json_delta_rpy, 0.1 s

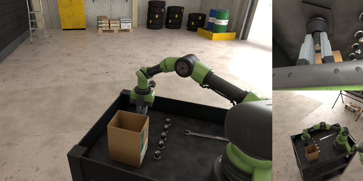R 422 -83 954, -1 0 -100, -97 -23 0, 14. Camera 88 532 1445, 45 -75 -48, -85 -52 2

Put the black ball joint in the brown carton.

{"arm": {"position": {"x": -0.2, "y": 0.7, "z": 12.3}, "rotation": {"roll": 0.0, "pitch": -0.3, "yaw": 1.0}, "grip": 0.00}}
